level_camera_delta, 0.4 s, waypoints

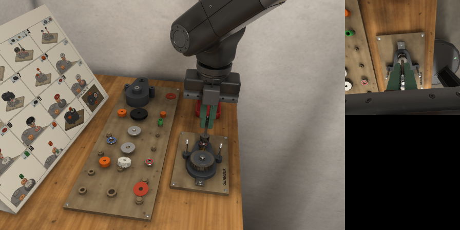R 88 414 512, 0 100 0, 99 0 -13, 6. Camera 498, 2 61 79, 100 -2 0

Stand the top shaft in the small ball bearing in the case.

R498500500500500500494
